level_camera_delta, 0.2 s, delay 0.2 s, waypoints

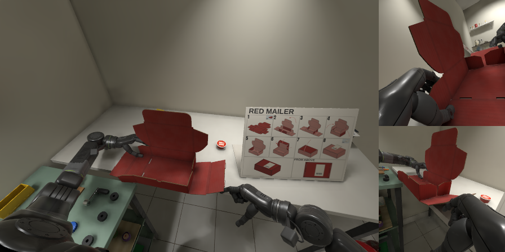R 132 531 202, -61 79 3, -39 -33 86, 66, tips 15 -11 123, 15 95 126, 6 44 74, -10 40 66, -21 39 59. L -231 546 456, 70 70 -16, -71 63 -33, 45, tips 23 -26 123, 21 -85 126, 4 -86 125, -12 -86 122, -28 -89 109. Base. Head 22 38. Camera 1391, -1 64 77, 100 2 0

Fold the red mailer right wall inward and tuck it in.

R500500501500500500499t500500500i500499501m500500500r500500500l500500500 L502508499500500500518t492518502i500501500m500500500r500500500l500500500
